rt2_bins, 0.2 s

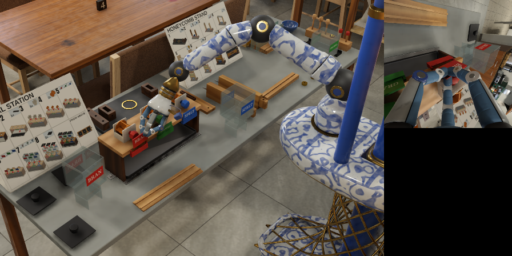R 533 492 196, 4 64 -77, 49 66 57, 0, tips 0 -7 145, 5 2 145, -9 5 146. Base. Camera -552 1428 1342, 53 -58 -62, -73 -68 1

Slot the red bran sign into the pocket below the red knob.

0 127 127 127 145 126 134 216 128 128 128 128 128 128 128 128 128 128 128 128
